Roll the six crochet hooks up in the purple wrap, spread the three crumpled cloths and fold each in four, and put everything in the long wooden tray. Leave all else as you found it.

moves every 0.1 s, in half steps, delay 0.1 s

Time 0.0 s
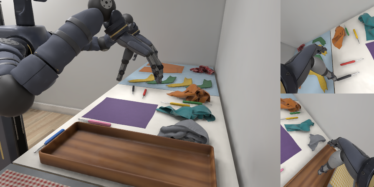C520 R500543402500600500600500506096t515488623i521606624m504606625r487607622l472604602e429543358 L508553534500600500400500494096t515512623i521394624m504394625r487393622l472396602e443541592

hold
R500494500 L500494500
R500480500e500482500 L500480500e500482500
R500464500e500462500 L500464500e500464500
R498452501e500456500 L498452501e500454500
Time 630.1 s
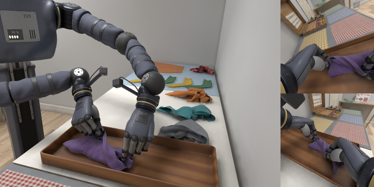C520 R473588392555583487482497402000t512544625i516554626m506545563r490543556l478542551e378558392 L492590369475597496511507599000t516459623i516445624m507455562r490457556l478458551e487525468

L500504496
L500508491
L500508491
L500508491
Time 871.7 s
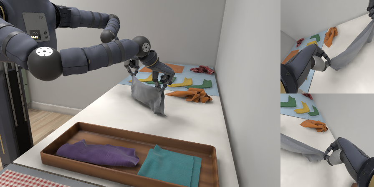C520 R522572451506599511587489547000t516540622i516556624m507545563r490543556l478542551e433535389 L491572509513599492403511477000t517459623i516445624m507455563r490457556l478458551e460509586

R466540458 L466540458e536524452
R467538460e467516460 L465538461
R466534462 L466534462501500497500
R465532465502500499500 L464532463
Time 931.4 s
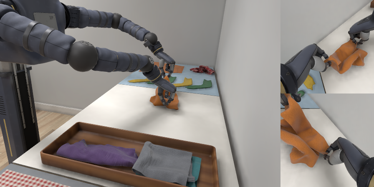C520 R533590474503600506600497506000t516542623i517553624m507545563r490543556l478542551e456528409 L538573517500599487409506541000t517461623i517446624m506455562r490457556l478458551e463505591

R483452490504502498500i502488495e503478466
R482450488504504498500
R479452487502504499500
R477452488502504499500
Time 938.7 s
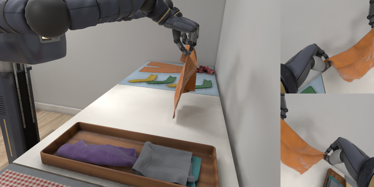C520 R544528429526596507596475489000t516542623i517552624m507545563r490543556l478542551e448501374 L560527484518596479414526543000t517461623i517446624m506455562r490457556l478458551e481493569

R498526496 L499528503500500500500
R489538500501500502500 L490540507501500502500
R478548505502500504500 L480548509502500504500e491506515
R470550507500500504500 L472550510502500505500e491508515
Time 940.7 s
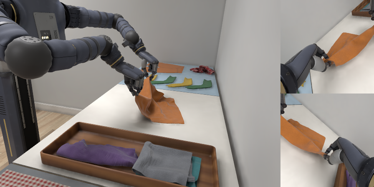C520 R494572443508600506599493489000t516542623i517552624m507545563r490543556l478542551e438524366 L511571499503599490411507544000t517461623i517446624m506455562r490457556l478458551e463507590

R444528518499500507500 L444530518504500505500
R444526518499500507500 L444526516504500505500
R446524517498500505500 L446524515504500505500
R448524516498500505500e500518511 L449524514504500505500
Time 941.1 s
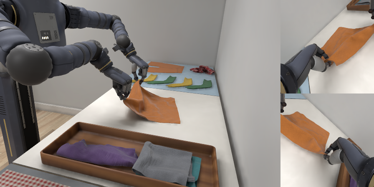C520 R482578446503600505599497489000t516542623i517552624m507545563r490543556l478542551e437529367 L499577503500600493411503545000t517461623i517446624m506455562r490457556l478458551e459508593

R455524513500500504500e500514509 L455524513504500505500
R462524512500500504500 L461524511
R469524509 L469524509
R475526509i502488495 L475526509
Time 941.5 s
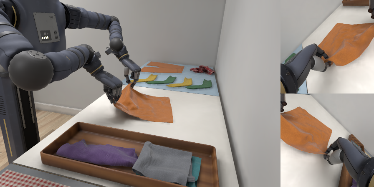C520 R473583449501600505599500489000t516542623i517552624m507545563r490543556l478542551e436533369 L490583506498600495410500544000t517461623i517446624m506455562r490457556l478458551e456510595

R481528506 L480526504
R485526505 L484526503
R492516501 L492516501
hold
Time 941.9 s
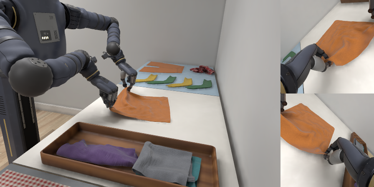C520 R470588450501600505599500489000t516542623i517552624m507545563r490543556l478542551e435536370 L487588507498600495410500544000t517461623i517446624m506455562r490457556l478458551e455512596

L500500500
hold
L498498501501500502500
R496504500500498496500 L492494508506496513500
R493508499499498492500 L487488515510492522500e509480496
R491510500499498492500 L484488514511492526500e514480492
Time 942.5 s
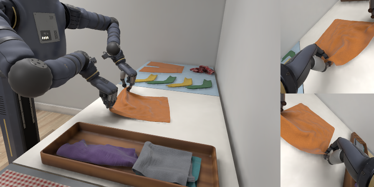C520 R469589450503600505599497489000t516542623i517552624m507545563r490543556l478542551e434537369 L485587508489599499410491542000t517461623i517446624m506455562r490457556l478458551e456510595

R491510500500498491500 L485494511512492527500e517490488
R491512500500498489500 L487500510512492527500
R491514500498498490500 L490504507510492524500
R488514499499498492500 L492510506510494524500
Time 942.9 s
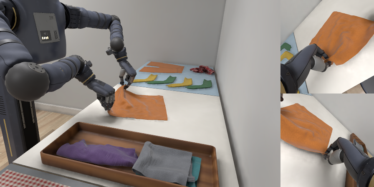C520 R468591450510599504599491491000t516542623i517552624m507545563r490543556l478542551e432540369 L482586511472596505411472535000t517461623i517446624m506455562r490457556l478458551e459508593

R488512499500498491500e492504497 L493512505510494522500
R496508500 L496508502506496513500
hold
R498500501
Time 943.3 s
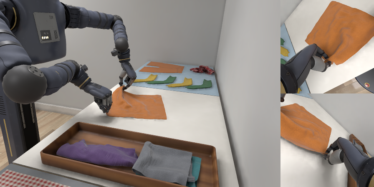C520 R467593450514599504599486492000t516542623i517552624m507545563r490543556l478542551e431540369 L480588511460591509414459530000t517461623i517446624m506455562r490457556l478458551e462508591

L500500500
hold
hold
R500504500499498503500 L500506500499498498500
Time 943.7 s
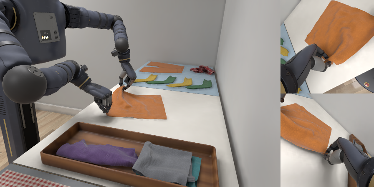C520 R466593450514599504599486492000t516542623i517552624m507545563r490543556l478542551e431540369 L480588511460591509414460530000t517461623i517446624m506455562r490457556l478458551e462508591

R497508499500498504500 L501514502498494496500
R497508499500498504500 L501516502498492496500
R499506498500498504500 L501514502498492495500
R500506500502498504500 L501514502498494490500
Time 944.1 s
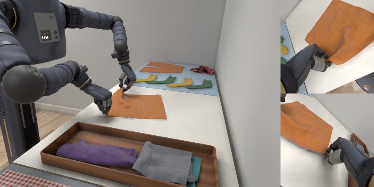C520 R466595449511599504599490494000t516542623i517552624m507545563r490543556l478542551e431540368 L480591512464593505411464526000t517461623i517446624m506455562r490457556l478458551e462510591

R498506501502498504500 L501514502495494485500
R497506499500498504500 L500514500495494483500
R499504498500498504500 L502512499495494485500
L502508499498496490500
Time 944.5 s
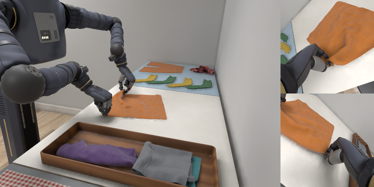C520 R466596449507600505600493495000t516542623i517552624m507545563r490543556l478542551e431540368 L481594511474597501406475523000t517461623i517446624m506455562r490457556l478458551e460512592

hold
R500502500
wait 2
R500500500
L501500502
L502502504
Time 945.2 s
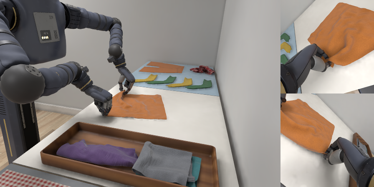C520 R466596449507600505600493495000t516542623i517552624m507545563r490543556l478542551e431540368 L481595512475597501406476523000t517461623i517446624m506455562r490457556l478458551e460512592

hold
hold
hold
L498502501498500490500
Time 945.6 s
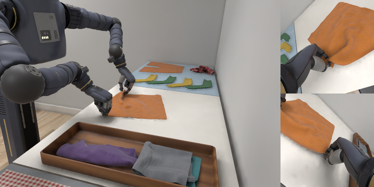C520 R466596449507600505600493495000t516542623i517552624m507545563r490543556l478542551e431540368 L482595512476597501406477523000t517461623i517446624m506455562r490457556l478458551e460512592

L496504502496502480500
L494506501495504478500
L496506500497504477500
L498506501497502477500
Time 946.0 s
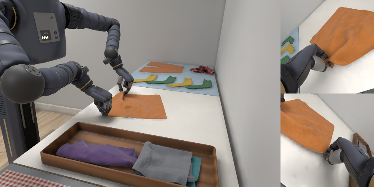C520 R466596450507600505600493495000t516542623i517552624m507545563r490543556l478542551e431540368 L481596512491600498404491526000t517461623i517446624m506455562r490457556l478458551e457514594

L496506502495502478500
L495504502496502486500t500488496i501511496
L495502502
L495502502t500492497i501507497m500500502r500501502l500501501
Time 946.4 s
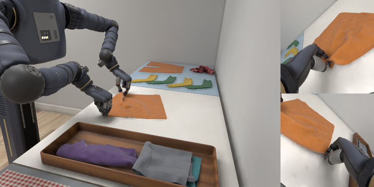C520 R466596449507600505600493495000t516542623i517552624m507545563r490543556l478542551e431540368 L481597512501600496404502527000t516460623i516446624m506455562r490457556l478458551e455515595

L495502502t500502500i500498500m500502506r500501503l501501503
L495502502t499508501i499492501m500503508r500502508l501503506
L494502501t499510502i498491502m500501508r500502507l501502507
L494502501t499514502i498489501
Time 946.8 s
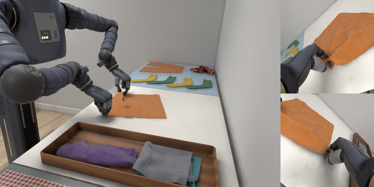C520 R466596449507600505600493495000t516542623i517552624m507545563r490543556l478542551e431540368 L479596513501600496404502527002t515465623i516438625m506457571r490459564l479461558e454515595

L492502501t499513502i499494501m500499504r500501503
L493502503t499516501i499493500r500500502l500500501
L495504502i500497500
L495504502t500515500i500495500
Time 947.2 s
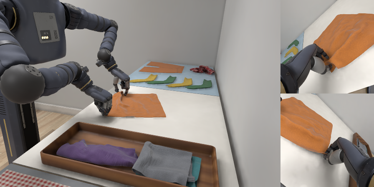C520 R466596449507600505600493495000t516542623i517552624m507545563r490543556l478542551e431540368 L478596513501600496404502527018t514477624i515432625m507456574r490460566l478461559e454515596

L495504502t500511500i500497500
L495504502t501513500i500494500
L493504503
L493504503t501510500i500494500
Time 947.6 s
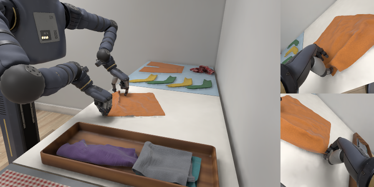C520 R466596449507600505600493495000t516542623i517552624m507545563r490543556l478542551e431540368 L477596513501600496404502527031t515487624i515426626m507456574r490460566l478461559e453515596

L495504502
L496504502t501504500
Lt500501500
Lt500499500
Lt500498501
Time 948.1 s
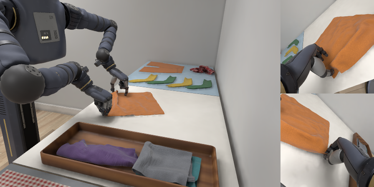C520 R466596449507600505600493495000t516542623i517552624m507545563r490543556l478542551e431540368 L476596513500600496404501527036t515490624i515423626m506456574r490460566l478461559e453515596

Lt500496501i500501500
L499496503492500501500t500494501
L498490505484500503500i500502500
L489488509478500505500t500495500i500502500
L478490514476500506500t500495500i500502500
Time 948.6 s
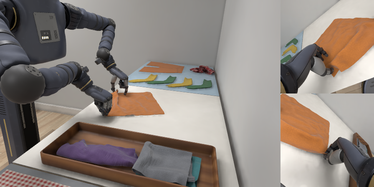C520 R466596450507600505600493495000t516542623i517552624m507545563r490543556l478542551e431540368 L475595514498599486404502527030t515485625i515424626m507456574r490460566l478461559e447512600

L476498515480500504500t500498500i500503500
L480508509488500503500t501493499i501509499m500500499r500500499l501500499
L489512505495500502500t500498500i500500499m499500500r500501500l501500500
L496512502t500499500i500498500r500500501
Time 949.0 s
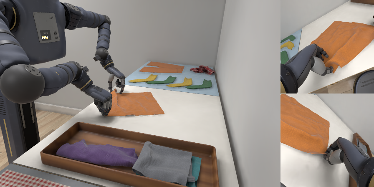C520 R466596450507600505600493495000t516542623i517552624m507545563r490543556l478542551e431540368 L471596516495597476404502526021t516479624i516430625m506456574r490460565l479461559e441508603

L500510500m500500501r500500501l500500501
L500506500t500504500i500496501
L503506501
L504506500t500507500i500496500
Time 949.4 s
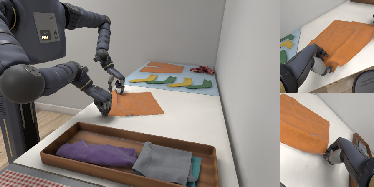C520 R466596449507600505600493495000t516542623i517552624m507545563r490543556l478542551e431540368 L471596516495597476404501527026t516481624i515424626m506456574r490460566l479461560e441509603

L506506499t499508500
L506504499t499508500
L506504499t499510500i500496500
L506504499t499509500
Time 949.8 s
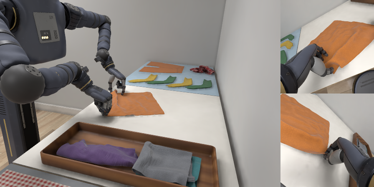C520 R466596449507600505600493495000t516542623i517552624m507545563r490543556l478542551e431540368 L472596516495597476404501526035t516488624i515420626m506456575r490460566l479461560e442509603

L507504501t498511500i499495500
L507504501t498509500i500496500
L504504500t498510500i500495500
L504504500t497508500i500495500
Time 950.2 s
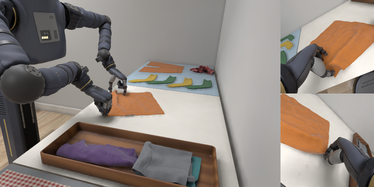C520 R466596449507600505600493495000t516542623i517552624m507545563r490543556l478542551e431540368 L473597516495597476404501526047t516497624i515415626m506456575r490460566l479461560e442509603

L506504499t497507500i500495500
L506504499t497507499i500495500
L507504501i500496500
L507502501t498505499i500495500
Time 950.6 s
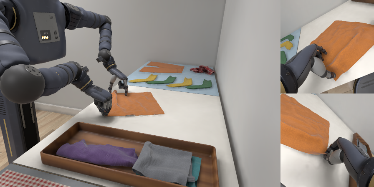C520 R466596449507600505600493495000t516542623i517552624m507545563r490543556l478542551e431540368 L474597516494597476404501526058t515505623i515409626m506456575r490460566l479461560e442509603

L506502499t498502500
L508502499t499502500i500495500
L509502500
L507502501t499501500i500494499
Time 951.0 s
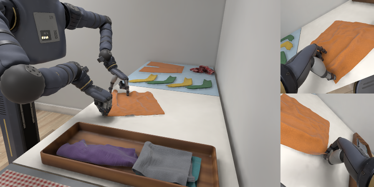C520 R466596449507600505600493495000t516542623i517552624m507545563r490543556l478542551e431540368 L476597516495597476404501526065t515509623i515403626m506456575r490460566l479461560e443509602

L506500499i500495499
L506500499t499501500i500493498
L506502499i500497500
L506500499
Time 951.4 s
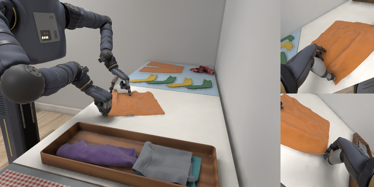C520 R466596449507600505600493495000t516542623i517552624m507545563r490543556l478542551e431540368 L477597516495597476404501526071t514512623i515397624m506456575r490460566l479461560e443509602

L506500499t499500500i500499500
L507500501t500499500
L504500500
Lt500498500
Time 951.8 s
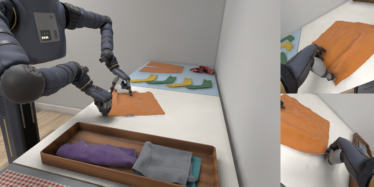C520 R466596450507600505600493495000t516542623i517552624m507545563r490543556l478542551e431540368 L478597516495597476404501526071t514512623i515396624m506456575r490460566l479461560e444509602

Lt501497500
Lt501495501
hold
Lt501496501
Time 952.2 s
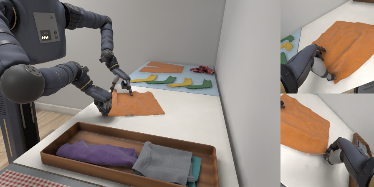C520 R466596449507600505600493495000t516542623i517552624m507545563r490543556l478542551e431540368 L478597516495597476404501526066t516507623i515396624m506456575r490460566l479461560e444509602

hold
hold
Lt500499500
hold
Lt499500500
hold
hold
hold
hold
hold
hold
hold
hold
hold
hold
Lt498500500
hold
hold
Lt499499500
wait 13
L496500502499500494500t500497502i500503501
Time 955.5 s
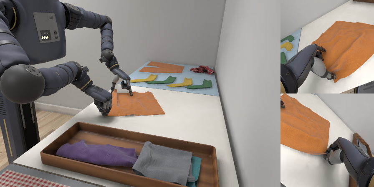C520 R466596449507600505600493495000t516542623i517552624m507545563r490543556l478542551e431540368 L478597516495597476404501526065t515506623i515396624m506456575r490460566l479461560e444509602

L493496503497500488500t499495502i500505501
L491498504i500505501
L493502503t499496501i500505500
L495504502t499499500i500503501m500500499r500500499
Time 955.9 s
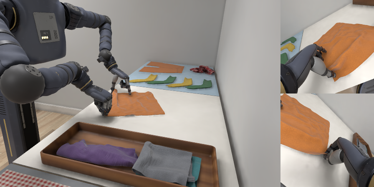C520 R466596449507600505600493495000t516542623i517552624m507545563r490543556l478542551e431540368 L477596516499597475404506526057t516501626i515403625m506456575r490460566l479461560e442509603

L494504501t499495501i500508502m500500497r500500497l500499498
L492504501t499501499i500504500m499500500r500500499l501500500
L493506503499500498500t499501499i500502499m500500501r500500501
L493506503l500500501
